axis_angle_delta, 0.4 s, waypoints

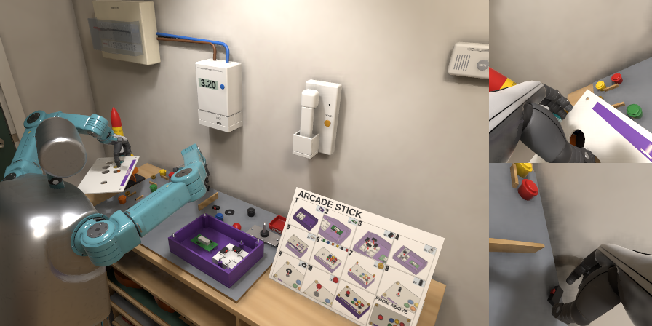R 728 -38 46, 14 -19 -97, 80 59 0, 22, tips 15 21 125, 15 73 125, 7 44 74. L 502 210 184, 3 2 -100, -88 -47 -4, 65, tips 16 -7 125, 21 -88 125, 4 -85 125. Base. Camera -236 -981 842, 71 53 -46, 60 -80 -1

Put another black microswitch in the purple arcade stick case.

right position: 0.3 -0.2 -2.0; rotation: 0.02 0.07 -1.00 0.5; gripper: 2.2; thumb: 0.0 0.0 0.0; index: 0.0 0.0 0.0; middle: 0.0 0.0 0.0
left position: 0.0 0.0 0.1; rotation: -0.39 0.92 0.01 0.4; gripper: 5.0; thumb: 0.1 -3.0 -0.4; index: -0.1 2.0 -0.2; middle: 0.0 0.9 -0.1
base: 0.0 0.0 0.0
